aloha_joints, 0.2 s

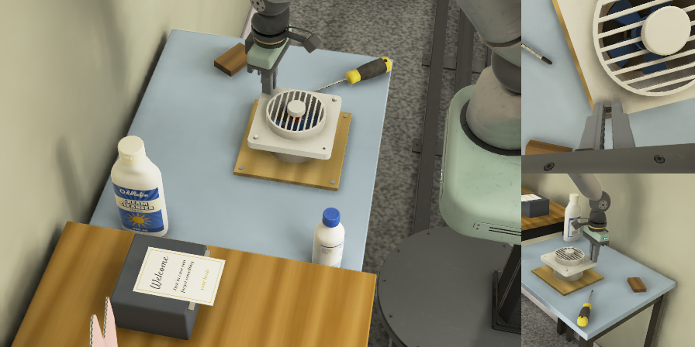R joints -25 32 -34 116 28 40 164, 494 -22 827, 0 0 -100, 19 98 0, 8. Torso joints 450. Camera 278 1111 1932, 13 -63 -77, -98 -20 0
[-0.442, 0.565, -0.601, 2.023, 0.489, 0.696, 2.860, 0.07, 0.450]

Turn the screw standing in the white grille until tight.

[-0.386, 0.548, -0.529, 2.024, 0.431, 0.678, 2.621, 0.20, 0.450]
